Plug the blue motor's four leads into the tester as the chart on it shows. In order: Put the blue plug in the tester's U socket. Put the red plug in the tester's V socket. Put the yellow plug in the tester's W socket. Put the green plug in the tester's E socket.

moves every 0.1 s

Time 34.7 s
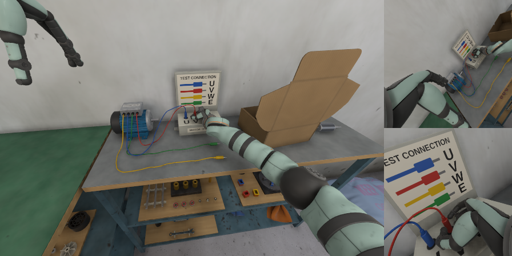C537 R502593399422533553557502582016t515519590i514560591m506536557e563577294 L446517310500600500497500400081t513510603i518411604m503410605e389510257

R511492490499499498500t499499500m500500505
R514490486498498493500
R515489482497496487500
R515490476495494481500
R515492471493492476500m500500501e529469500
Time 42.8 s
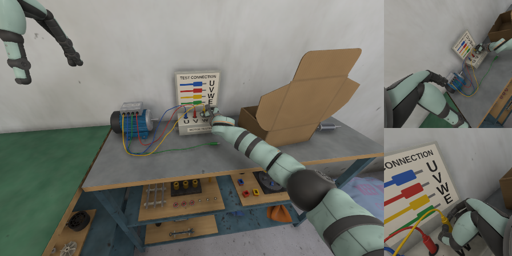C537 R513591401431533564568500574002t515529590i516548591m506538554e567579294 L446517310500600500497500400081t513510603i518411604m503410605e389510257

R500506499499500501500t503525483i505477479m500500499
R500507499t504527481i506475477
R500509498
R500511498
R500510499i506475475
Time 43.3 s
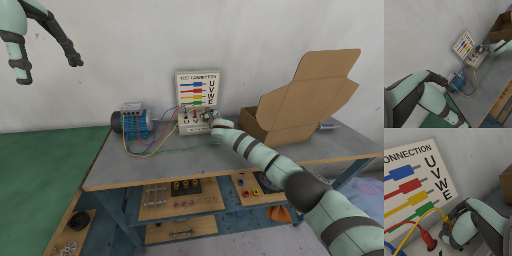C537 R513594402430533564568500574000t516531589i516548592m506538553e566580294 L446517310500600500497500400081t513510603i518411604m503410605e389511257

R501508499t503524482
Rt503524481i506475477
hold
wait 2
R502504499
R502501499
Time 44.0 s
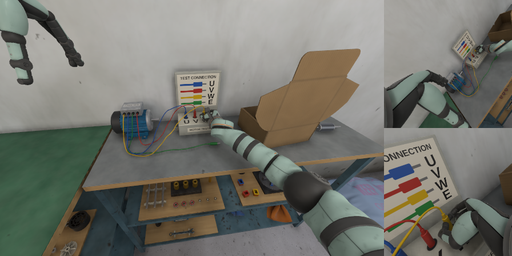C537 R512594402430533564567500574000t517531589i516549592m506538553e565580294 L446517310500600500497500400081t513510603i518411604m503410605e389511258

R502498499
R502496498
hold
R502497498
hold
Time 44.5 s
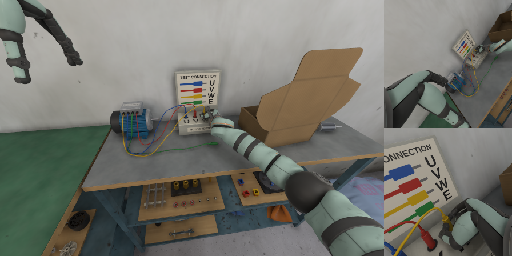C537 R513593401430533564568501574000t516531589i516548592m506538553e566580293 L446517310500600500497500400081t513510603i518411604m503410605e389510256

hold
R502498498t503519486i505479484
Rt501507496i502492496
Rt500499500i500500501
Rt500499500i500501500
Rt499499500i499502500
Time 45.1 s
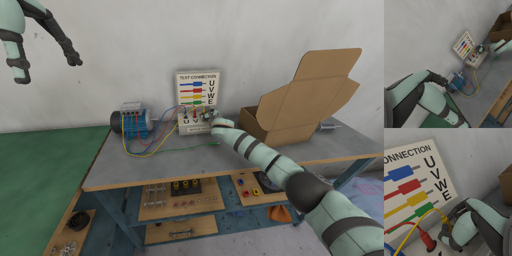C537 R513593401430533564568501574003t516528590i516550593m506538553e566580293 L446517310500600500497500400081t513510603i518411604m503410605e389510257

Rt500499500i499502499
R502498497t500495500i499505499m500500501
R504496495t498488500i498511498m500499505
R507493492500500499500i499509499m500500505
R510491488499499497500t498494501m500500505
R510490485497497493500m500500505
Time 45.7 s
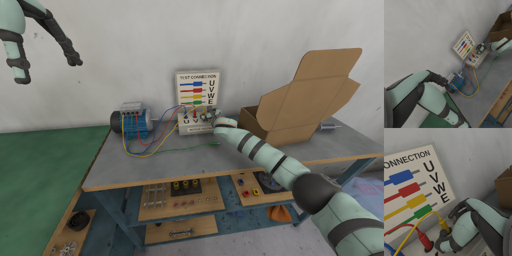C537 R515591398431535563567500574019t514517590i514560591m506537558e572581292 L446517310500600500497500400081t513510603i518411604m503410605e389510256

R508489482495495488500e522484500
R505490478493492481500m500500503e521476502
R503493476491490476500e517473502
R502495476491489473500e512473503
R502497476490489472500e508474503
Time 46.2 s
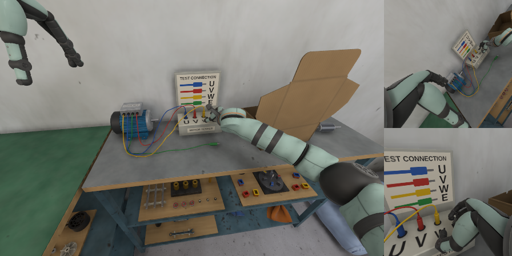C537 R518589387442566547554487583019t513518591i514561591m506537562e582570293 L446517310500600500497500400081t513510603i518411604m503410605e388511257

R502499476489489472500e503476503
R502501476489489472500e499478503
R503503477490489473500e496481503
R503506479490489473500
R503509481490489473500
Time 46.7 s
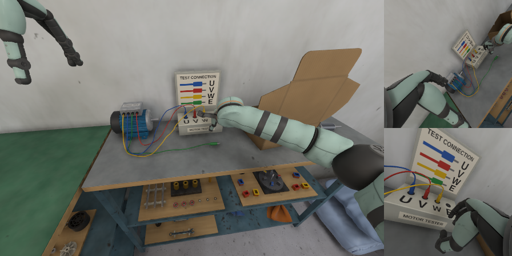C537 R521592374478595524527482595019t513518591i514561591m506537562e583558294 L446517310500600500497500400081t513510603i518411604m503410605e388510257

R502512483490489472500
R502514486490490472500
R502516488490490473500
R501516490491490476500
R501515493492492479500
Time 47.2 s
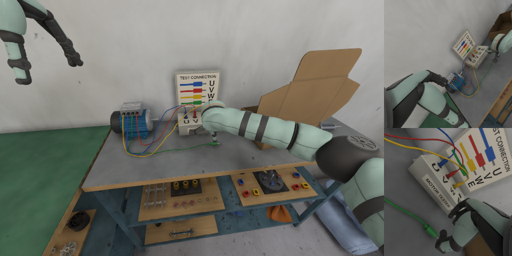C537 R523601366525597506500493600019t513518591i514561591m506537562e574556296 L446517310500600500497500400081t513510603i518411604m503410605e389510257

R501512496494494484500
R500507498497496490500
R501502498499498495500
R501499498
hold
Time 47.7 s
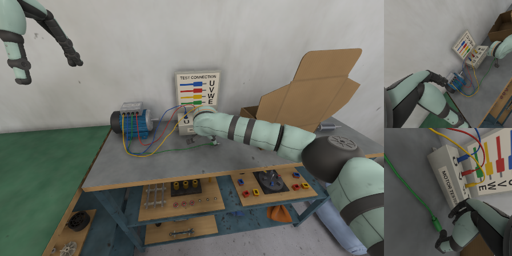C537 R524605365541591503493500600019t513518591i514561591m506537562e568557297 L446517310500600500497500400081t513510603i518411604m503410605e389510257

hold
R501503499t501503500i500498501
R501508499500501501500t501505500i500495501
R501512499i500495500
R501514499i501495500
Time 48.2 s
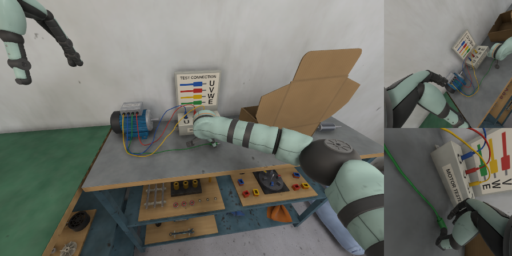C537 R524609366540591502494500600012t514522591i514557592m506537562e568559297 L446517310500600500497500400081t513510603i518411604m503410605e389510257

R501511499t500502500i501494500
R500506499
R501503498t500502500i500495500
R501502498t500503500i500495500
hold
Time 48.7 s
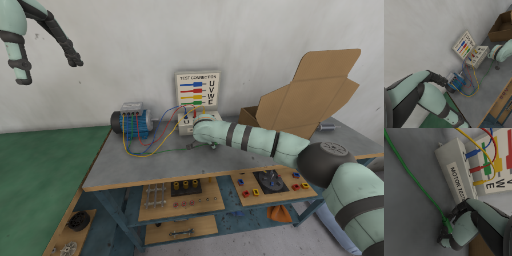C537 R524612366540592503494500600006t514525591i515550591m506537562e568561297 L446517310500600500497500400081t513510603i518411604m503410605e389511257

Rt501503500i501495501
Rt501503500
Rt501501499i501498499
Rt501505497i501495497m500500498
Rt501508495i501493495m500500497
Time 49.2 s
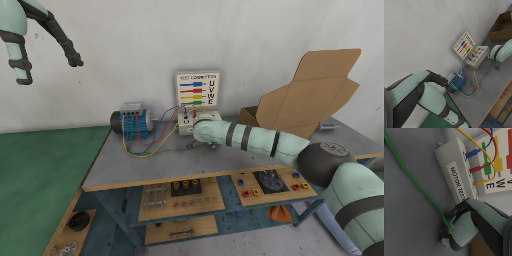C537 R524612366540592503494500600003t514527590i516548591m506537561e567561297 L446517310500600500497500400081t513510603i518411604m503410605e389511257

R501499498t501508496e498497500
R501495498500501501500t501508497i501492497m500500497
R502487499502503505500
R502479501505505511500t500505499i501494498m500500497
R502473504508508517500t500503499i501496498
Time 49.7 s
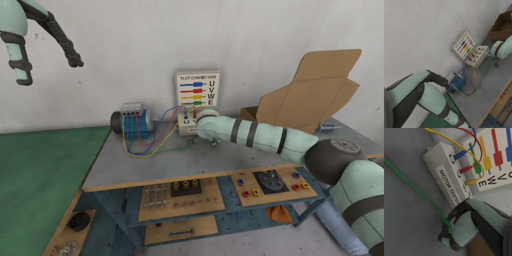C537 R523606367529595505500495600003t515527590i515547592m506537557e570558297 L446517310500600500497500400081t513510603i518411604m503410605e389511257

R502470508509511522500m500500497
R503470513510512525500
R503472517511513526500m500500498
R503476520512513527500t501504498m500501498
R503480522512513527500t501505498i501495497
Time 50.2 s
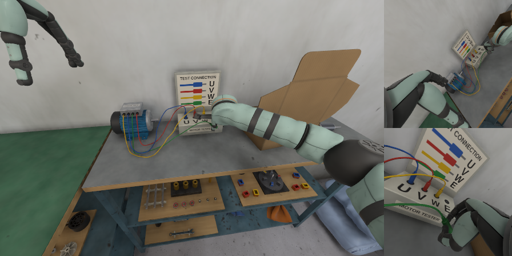C537 R523593375490597521526483595003t515527590i516547591m506537554e579557295 L446517310500600500497500400081t513510603i518411604m503410605e388511257

R504483524512513527500t501506498i501494497
R504486525512513527500t500507498i501493496e501509500
R503490524512513527500t500508497i501492495
R503493523512513526500t501508497
R503495522512513526500
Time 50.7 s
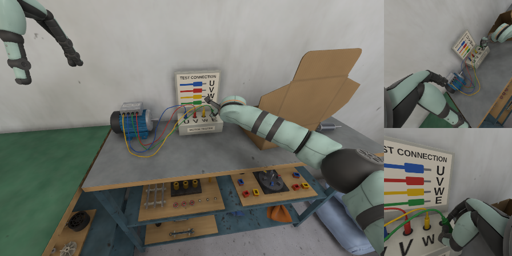C537 R523586391451572550560487579003t514527590i515547591m506538553e580563294 L446517310500600500497500400081t513510603i518411604m503410605e388510257

R502497519512513526500
R502499515511512524500
R502501511509510520500
R502501507507507513500
R502501504504504507500t501507498i502493496e493504501
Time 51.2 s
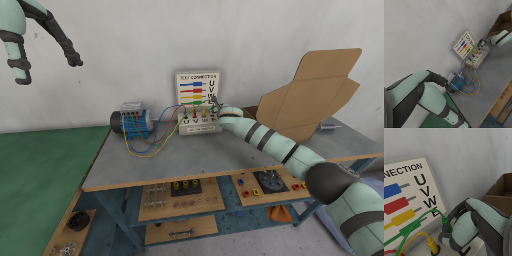C537 R524585399441543568575500566003t515527590i515547591m506538553e575573294 L446517310500600500497500400081t513510603i518411604m503410605e388510256

R501500503502502504500t500504499i501495497
R502500502t500502499i501496497
R502500502
R502500502i500496498
Rt501504499
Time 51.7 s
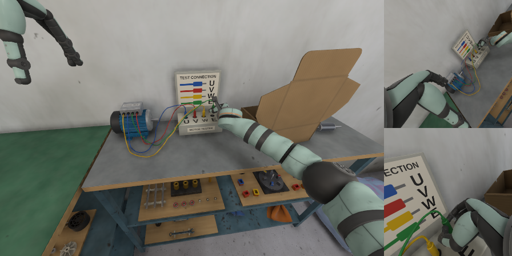C537 R524586401441540570576501565004t514526590i515547591m506538553e574573294 L446517310500600500497500400081t513510603i518411604m503410605e388510256

R501499499
hold
hold
R501499500501500501500
R501500501503500502500
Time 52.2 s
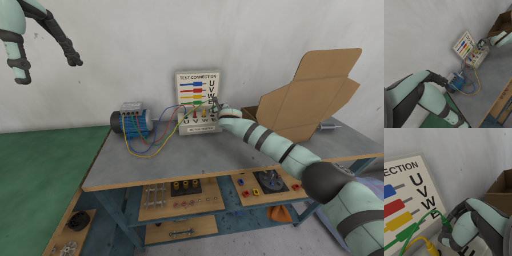C537 R524586402440539570576501565004t514526590i515547591m506538553e573573294 L446517310500600500497500400081t513510603i518411604m503410605e389510257

R501501502504500504500e493510498
R501502502503500504500
R501503500502500502500e493509498
R500503499e493509499
R501504499e494508499
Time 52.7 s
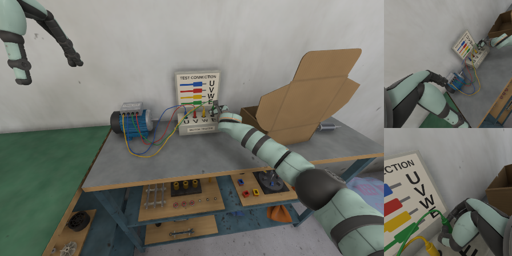C537 R524588403439534571576501565004t514526590i515547591m506538553e571578293 L446517310500600500497500400081t513510603i518411604m503410605e388510257

R501504498e495506499
R501502498
R501501498
hold
hold
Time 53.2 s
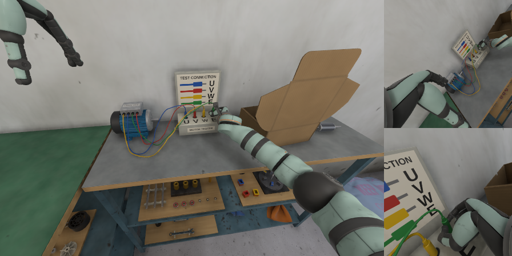C537 R525590403439534571576501565004t515526590i515547591m506538553e570580293 L446517310500600500497500400081t513510603i518411604m503410605e388510257

hold
R500500499t500508497i502492495m500499501
R500501499t501515493i503486490m500499502
R500502498500500499500t503522487i505480484m500499501
R500504498500500498500t503525484i505478480
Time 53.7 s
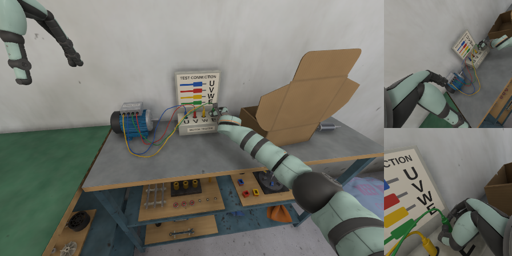C537 R524591403439535571576500565002t515528590i516547591m506537554e570580293 L446517310500600500497500400081t513510603i518411604m503410605e389511257

R500506498t504526481i506476477m500501499
R499507498
R499508498t503525482m500501499
R499509498500500500500
R500509498e493508498
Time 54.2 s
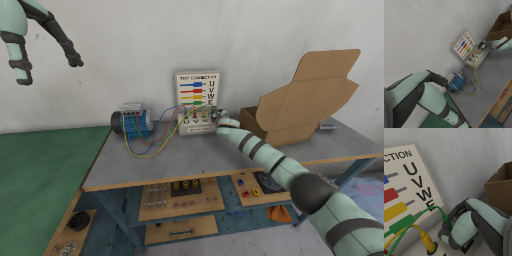C537 R524594404439535572576499565000t517530589i516548592m506538553e569581293 L446517310500600500497500400081t513510603i518411604m503410605e389511257

R501509499e493509498
hold
R501506498
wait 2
R501504498
R501501498
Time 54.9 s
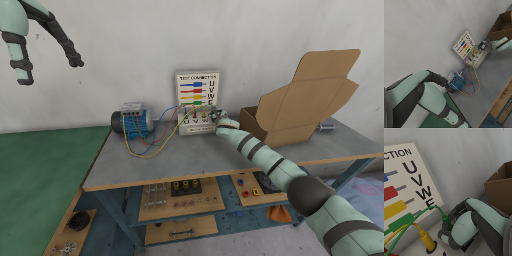C537 R524594404439535572576499565000t517530589i516548592m506538553e568583293 L446517310500600500497500400081t513510603i518411604m503410605e389511258

R501498498
R501496498
hold
hold
Rt502521485i505478481m500500499
Rt502517489i505481485m500500498
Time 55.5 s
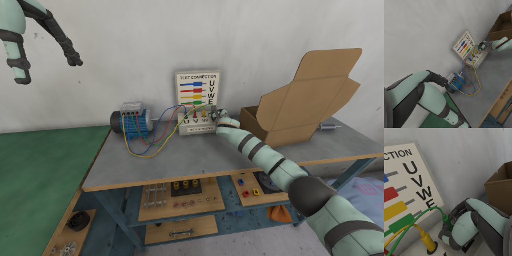C537 R524593403440535572576499565000t516530589i516548592m506538553e568583292 L446517310500600500497500400081t513510603i518411604m503410605e389510256

Rt501509495i502489494m500500499
Rt500501500i500499500m500500501
R501499498t500499500i500501500
Rt500499500i499501500
Rt500499499i500501499
